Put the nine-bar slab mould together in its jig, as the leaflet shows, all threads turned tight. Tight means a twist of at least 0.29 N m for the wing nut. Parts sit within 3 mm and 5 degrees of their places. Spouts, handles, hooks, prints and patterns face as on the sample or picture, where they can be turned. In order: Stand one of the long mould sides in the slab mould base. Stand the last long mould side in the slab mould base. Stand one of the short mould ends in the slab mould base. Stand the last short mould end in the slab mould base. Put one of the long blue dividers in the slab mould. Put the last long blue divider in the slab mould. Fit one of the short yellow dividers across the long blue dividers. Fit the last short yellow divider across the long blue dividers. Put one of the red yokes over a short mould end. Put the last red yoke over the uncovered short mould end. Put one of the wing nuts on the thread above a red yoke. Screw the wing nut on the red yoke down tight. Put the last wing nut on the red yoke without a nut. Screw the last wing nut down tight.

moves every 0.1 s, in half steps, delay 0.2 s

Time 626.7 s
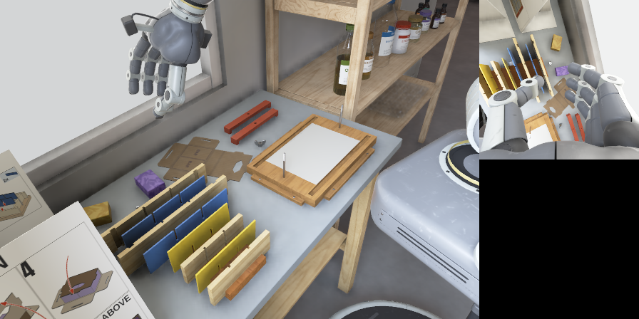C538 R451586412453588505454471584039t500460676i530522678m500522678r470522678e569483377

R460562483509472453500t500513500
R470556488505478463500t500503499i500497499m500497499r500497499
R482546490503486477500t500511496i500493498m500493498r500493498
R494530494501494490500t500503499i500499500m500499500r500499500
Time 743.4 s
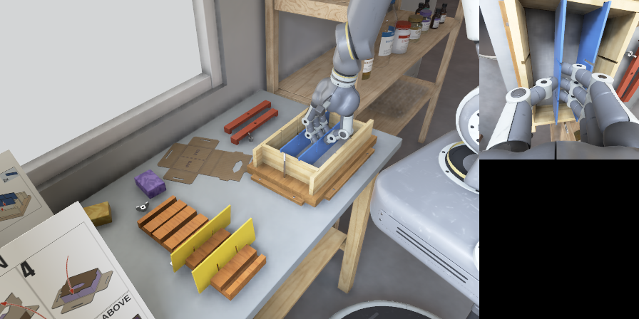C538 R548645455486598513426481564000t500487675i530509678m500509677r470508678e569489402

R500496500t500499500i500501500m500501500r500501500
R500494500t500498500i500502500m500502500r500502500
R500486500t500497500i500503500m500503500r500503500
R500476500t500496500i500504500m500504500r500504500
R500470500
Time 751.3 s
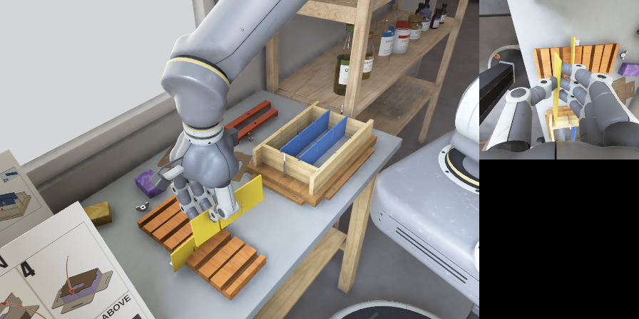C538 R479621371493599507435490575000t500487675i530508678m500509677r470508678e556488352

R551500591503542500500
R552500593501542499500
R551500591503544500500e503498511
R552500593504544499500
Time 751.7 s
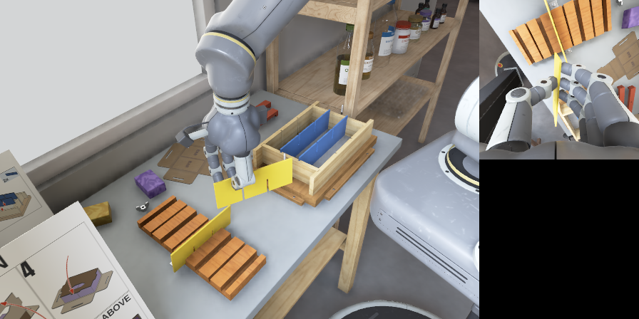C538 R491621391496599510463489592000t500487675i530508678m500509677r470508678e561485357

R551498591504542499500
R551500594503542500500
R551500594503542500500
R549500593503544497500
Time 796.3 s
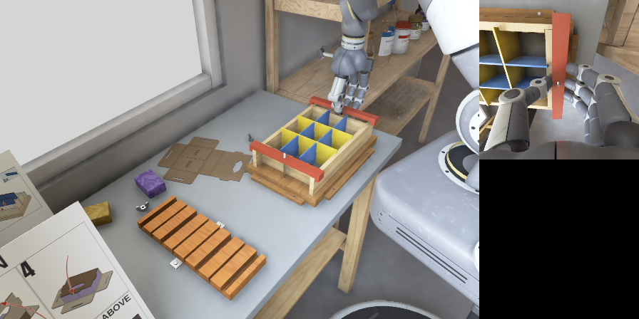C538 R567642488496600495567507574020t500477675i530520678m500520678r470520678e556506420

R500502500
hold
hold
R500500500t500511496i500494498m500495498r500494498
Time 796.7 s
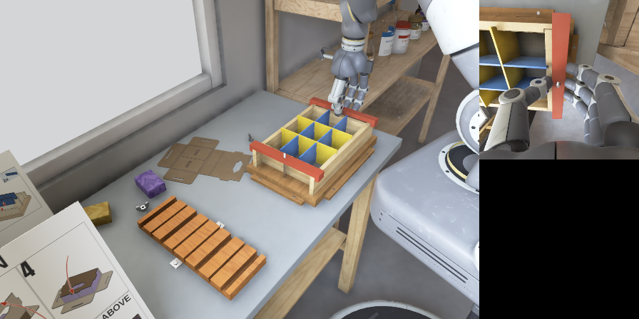C538 R567643488496600495567507574020t500477675i530519678m500520678r470520678e556506421

R500498500t500504499i500498500m500498500r500498500
R500496500t500499500i500501500m500501500r500501500
R500494500t500498500i500502500m500502500r500502500
R500486500t500497500i500503500m500503500r500503500
R500476500t500497500i500504500m500504500r500504500
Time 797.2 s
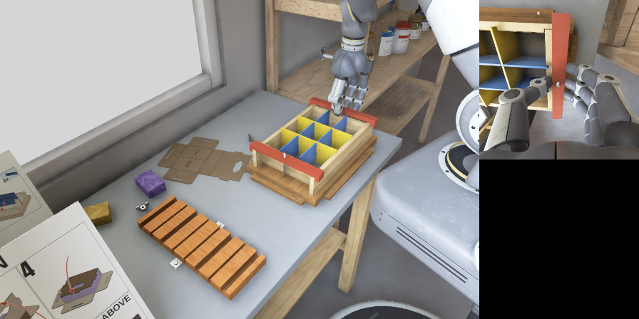C538 R567642488496600495567507574022t500476676i530520679m500521678r470521678e556506420

R500470500m500504500
R500472500i500503500
R500482500
Rr500501500
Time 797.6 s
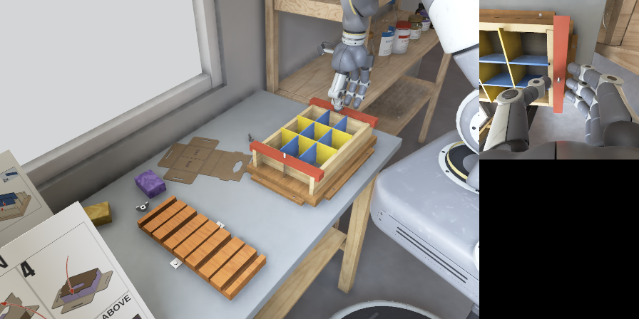C538 R567638488496600495567506574029t500472676i530524678m500525678r470525678e556504418

R500500500
hold
R500498500t500496500i500504500m500504500r500504500
R494490500500496500500t500493500i500507500m500506500r500506500
R483480500500492500500t500494500
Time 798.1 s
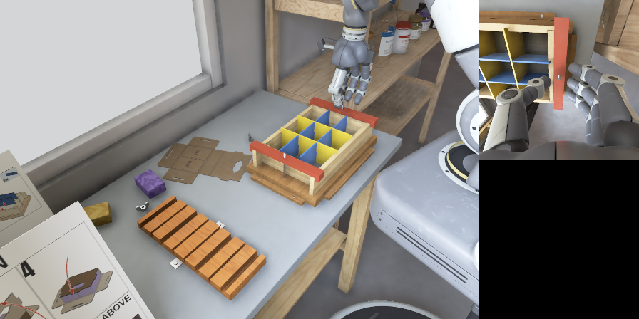C538 R567636488496600495567507574031t500472676i530526679m500526678r470526678e557503417

R455482498501480499500
R425488497504466499500
R404494495504456499500
R395498496503452497500
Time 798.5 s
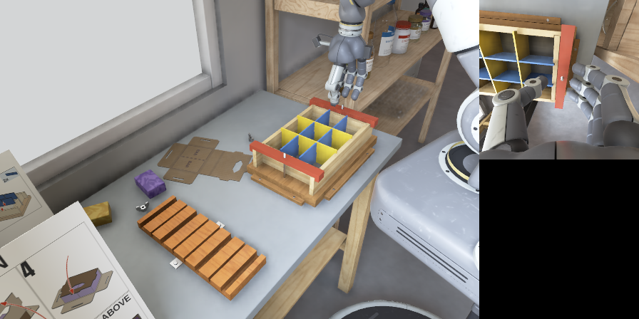C538 R563632487496600495561506579043t500466676i530532679m500532678r470532678e556501415

R394500497504450499500e463512483
R392502496504450499500e464514485
R394500494504452499500e472512489
R395500496506452500500e473514493
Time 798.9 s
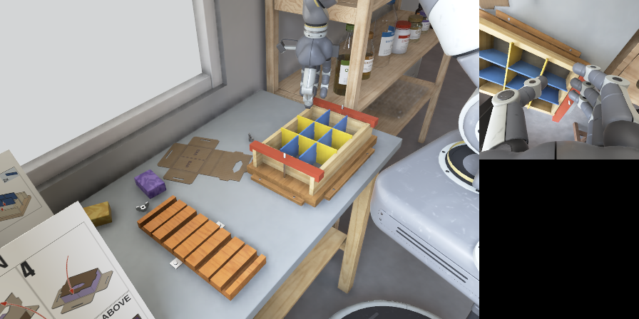C538 R540632487499600498529503596043t500465676i530533679m500532678r470532678e550502410

R395500496504452501500e472516495
R395502496504452501500
R400514497506454503500
R411530497506458503500
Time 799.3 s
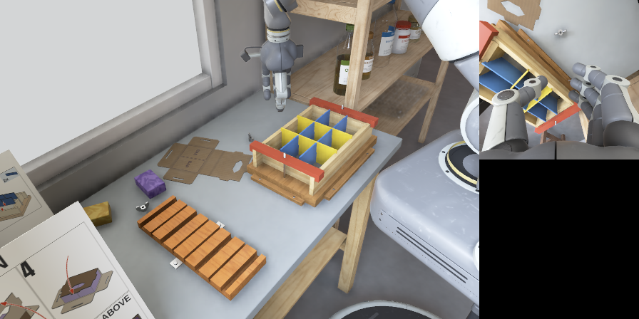C538 R517632486500600501491499600043t500465676i530533679m500532678r470532678e543506409

R445562496501474501500
R479586499501490501500
R499582501
R504562501
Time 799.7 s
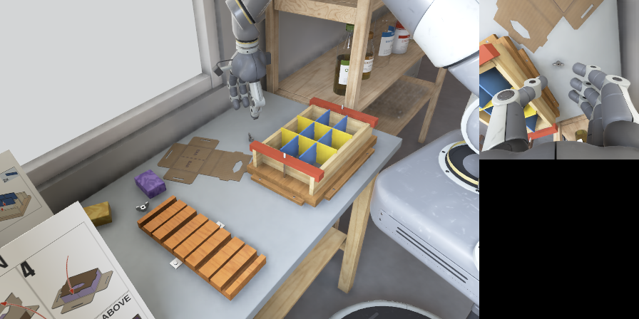C538 R498639485500600503462497593043t500465676i530533679m500532678r470532678e536513411

R503540500
R503524500
R503512500
hold
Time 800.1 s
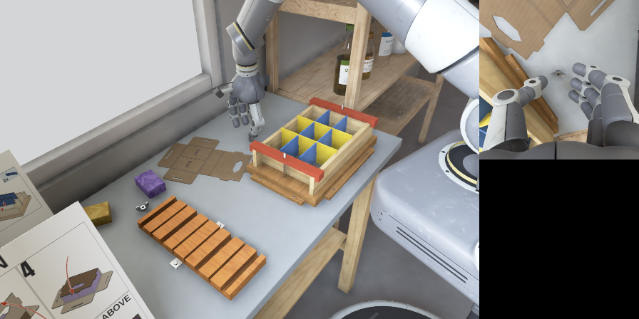C538 R497654485499600504462496592043t500465676i530533679m500532678r470532678e533520415

hold
R501508501499502501500
R501518501499504501500
R501524501
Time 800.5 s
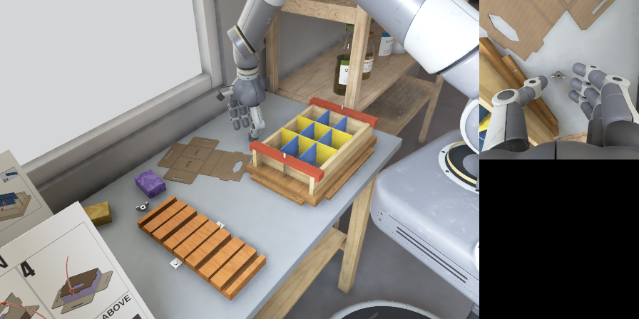C538 R498655485499600504462496592043t500465676i530533679m500532678r470532678e532521416

R499526499
R500522497
R500516500
R501510501
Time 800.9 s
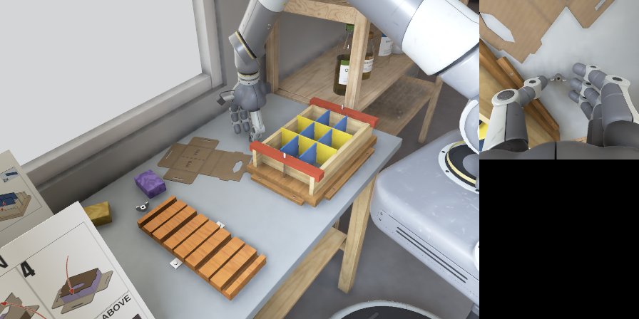C538 R498660485498600503464496593043t500465676i530533679m500532678r470532678e532524418

hold
R500502500
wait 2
Rt500505500i500494500m500495500r500494500
hold
Rt500505500i500494500m500495500r500494500
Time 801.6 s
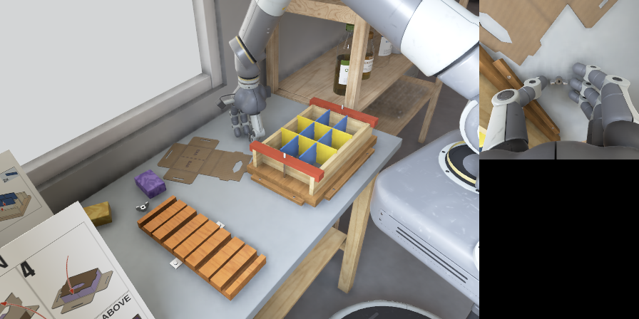C538 R498662485498600503464496593043t500466676i530533679m500532678r470532678e531525419

Rt500505500m500496500
Rt500508498i500495499m500496499r500496499
Rt500517494i500491497m500491497r500492497
R500494500t500521492i500489496m500488496r500490496
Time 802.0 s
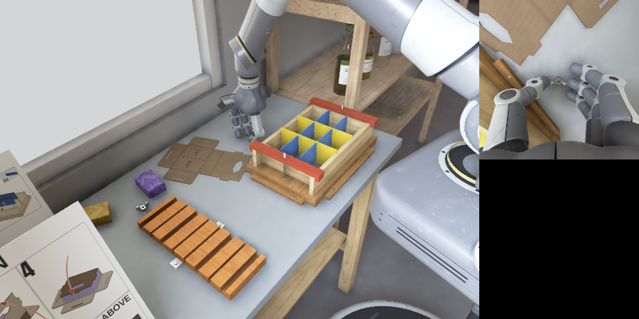C538 R498662485498600503464496593035t500469676i530526679m500527678r470526678e531525419

R500480500t500514495i500494498m500488496r500494498
R500470500t500508498m500487497
R500466500t500503500i500501501m500487497r500501501
R500472500t500501501i500503502m500488498r500503502
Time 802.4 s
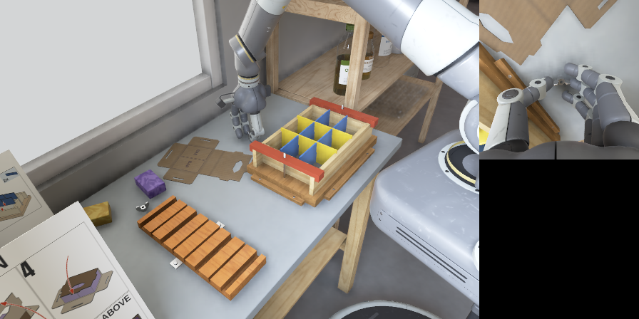C538 R498660485498600503464496593030t500478673i530516675m500531679r470517675e532524418

R501486499t500500501i500504502m500490498r500504502
Rt500499500i500504501m500491498
Rm500493498r500503501
Rt500500499i500502501
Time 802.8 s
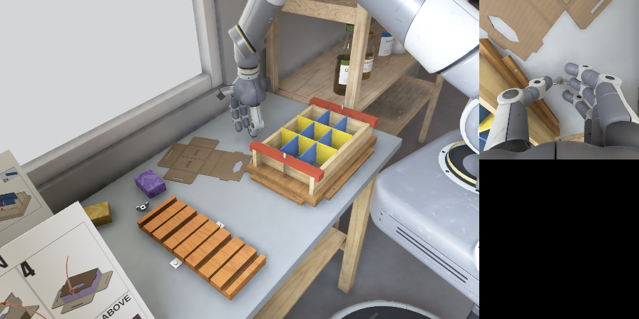C538 R498655485498600504464496593032t500475675i530519677m500529679r470519677e533521416

Rt500501500i500502501m500495499r500502501
Rt500501500r500502500
R500492500t500502500m500494499r500501500
R500480500m500496499
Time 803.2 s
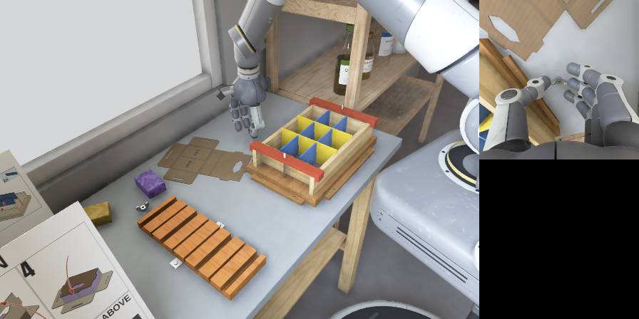C538 R498655485498600504464496593033t500471676i530522678m500527678r470522678e533521416

R500460500
R500436500
R503418494500496500500t500502499
R508410483499488499500m500497499
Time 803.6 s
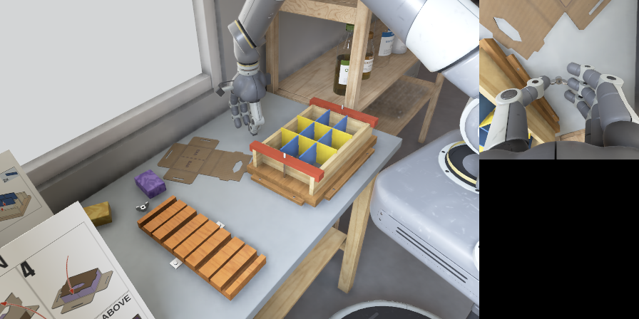C538 R498650485498600504464496593033t500471676i530523678m500527679r470523678e534518415

R518424459499472499500r500501500e533444457
R529452430499454499500m500496499
R537474410500442500500t500504499i500499499m500495499r500499500
R540480405500436500500t500506499m500494499
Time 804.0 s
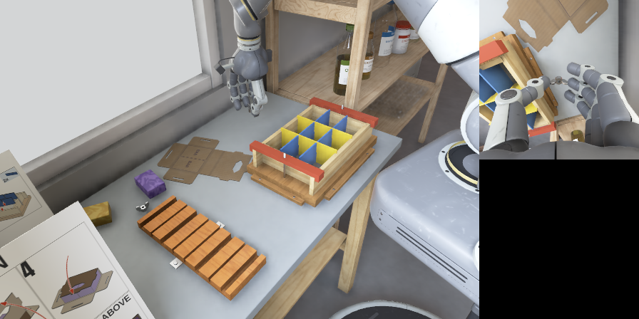C538 R500632481498600503454496588033t500471676i530523678m500527678r470523678e541507407

R540482405499436499500i500498499m500494498r500498499
R539484406500438497500
R539486406500438497500t500504499m500494498r500499500
R541486406499438499500t500503499i500501500
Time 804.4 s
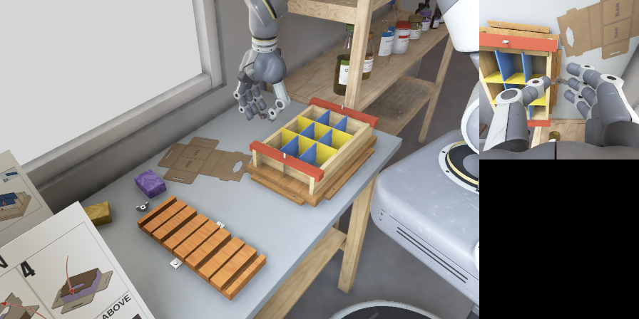C538 R508627460496600503418495558032t500472676i530522677m500527679r470522678e554494397

R537494413499442499500t500502500m500495499r500501501
R532506425499450499500t500501500
R521516447499464499500m500496499r500501500
R510520476499484499500i500501500r500501500
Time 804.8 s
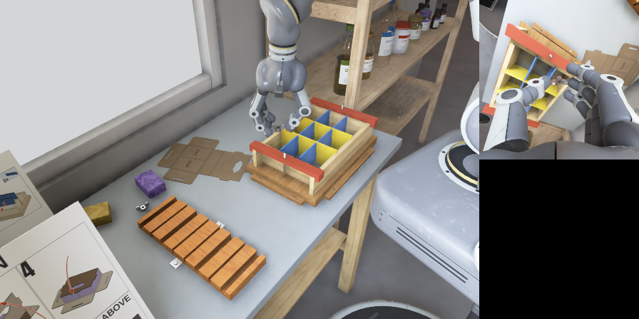C538 R517625440495600502401495514032t500472676i530522677m500527678r470522678e567485388

R501518496
R500512500497500500500t500501499
hold
Rt500502499m500496499
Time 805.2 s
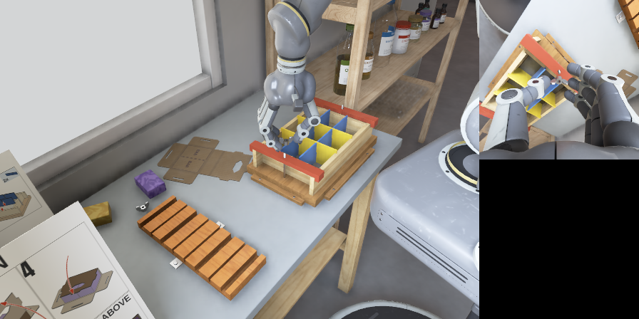C538 R520629433496600501400496498033t500471676i530522677m500527678r470523678e568485386

Rt500505499i500499500m500495499r500499500
Rt500508498i500497500m500493498r500498499
Rt500509498r500497499
Rt500507498
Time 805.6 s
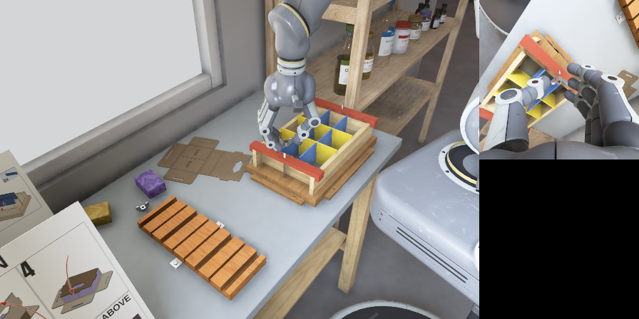C538 R520629433496600500400496498033t500471676i530523677m500527678r470523678e568485387

Rt500504499i500501500m500494499r500499500
Rt500502499m500494499r500501500
Rt500501500m500495499r500502501
R499506501i500502501
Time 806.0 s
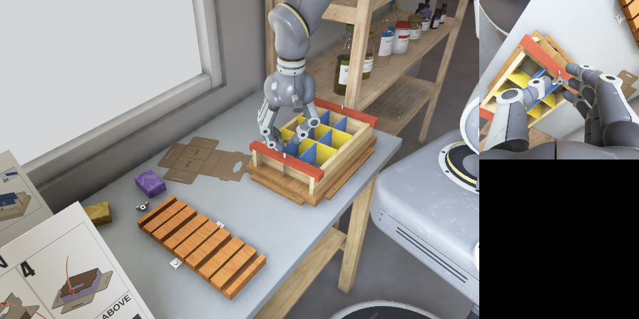C538 R520629433496600500400496498032t500473676i530520677m500528679r470520677e568485387

R497516503t500501500r500502501
R497524503t500501500m500496499
R499524501i500501500
R500520500r500501500
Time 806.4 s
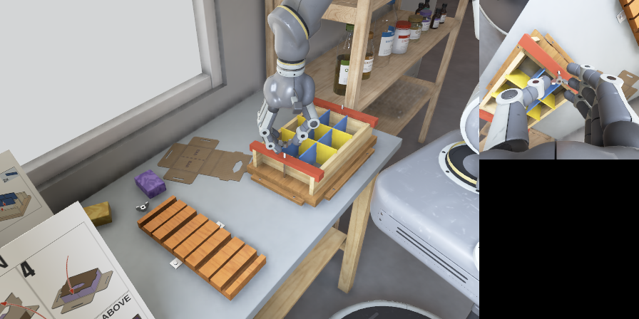C538 R519631433496600500400496498033t500472676i530522678m500528679r470522678e567486388

R501514499
R500510500
R500508500
R501508501
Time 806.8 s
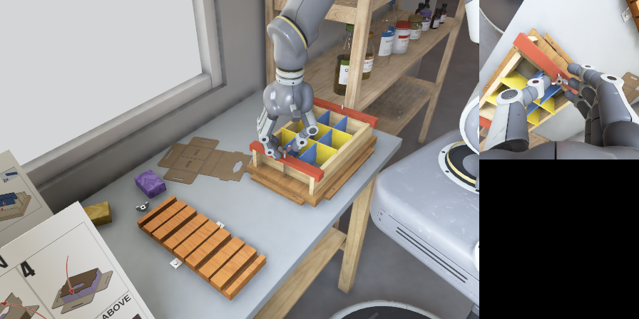C538 R519635433496600500400496498033t500471676i530523678m500527679r470523678e564487391

R501508501t500501499
R500506500
Rm500497499
Rt500502500m500496499
